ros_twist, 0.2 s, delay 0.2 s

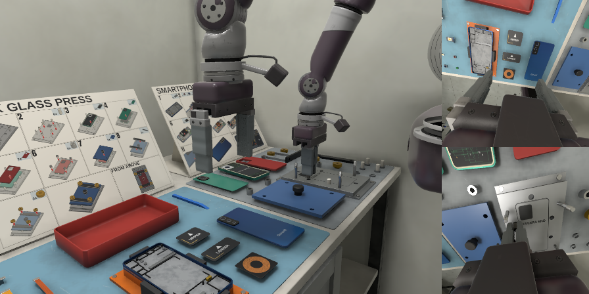R 404 -63 42, 1 0 -100, 2 -100 0, 9. L 371 308 175, 1 0 -100, 2 -100 0, 94. Base. Camera 38 686 322, 65 -72 -25, -75 -66 -4

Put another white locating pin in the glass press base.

right_twist: {linear: {x: 0.001, y: 0.000, z: -0.019}, angular: {x: 0.00, y: 0.00, z: 0.00}}
right_gripper: {position: 0.006}
left_twist: {linear: {x: 0.000, y: 0.000, z: 0.000}, angular: {x: 0.00, y: 0.00, z: 0.00}}
left_gripper: {position: 0.094}
cmd_vel: {linear: {x: 0.000, y: 0.000}, angular: {z: 0.00}}
